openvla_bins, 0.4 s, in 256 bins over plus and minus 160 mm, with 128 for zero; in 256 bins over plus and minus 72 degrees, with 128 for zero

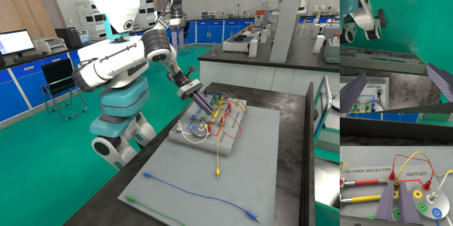R 188 -7 837, 64 74 -20, -68 43 -59, 11. L 54 -390 1103, 9 85 52, 31 -52 80, 128. Base. Camera 558, -8 -85 -52

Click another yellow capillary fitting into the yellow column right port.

128 134 131 128 128 128 1 128 128 128 128 128 128 255 128 128 128
